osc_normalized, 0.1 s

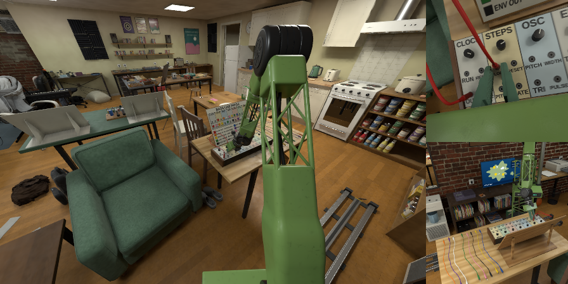R 830 54 863, 50 29 -82, 50 -86 0, 17. Base. Head -2 35. Camera 28 192 1493, 82 -3 -57, -3 -100 0

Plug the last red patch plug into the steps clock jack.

[0.000, 0.000, 0.000, 0.000, 0.000, 0.000, 0.62, 0.000, 0.000, 0.000, 0.000, 0.000]
